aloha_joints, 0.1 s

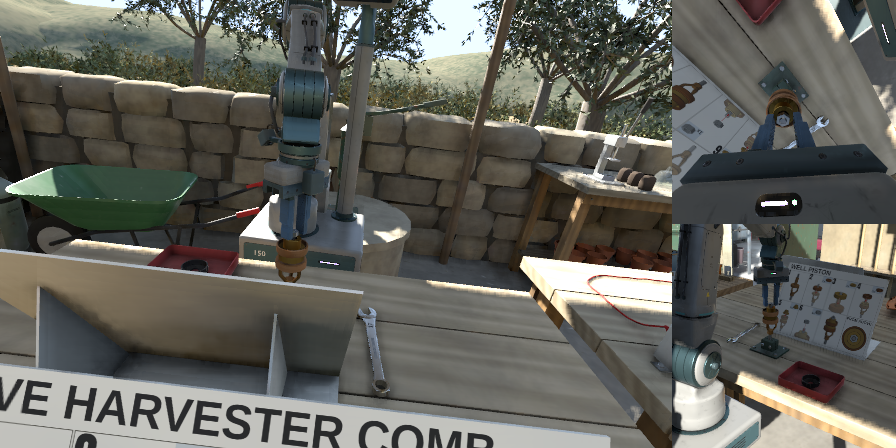R joints -10 8 1 110 0 62 134, 470 82 187, 1 0 -100, -84 54 -1, 26. Torso joints 455. Base. Camera 1022 182 442, -92 -5 -39, -10 99 10
[-0.177, 0.132, 0.023, 1.915, -0.006, 1.085, 2.339, 0.24, 0.455, 0.000, 0.000, 0.000]

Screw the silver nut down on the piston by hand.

[-0.136, 0.131, 0.061, 1.911, -0.005, 1.094, 1.815, 0.24, 0.455, 0.000, 0.000, 0.000]
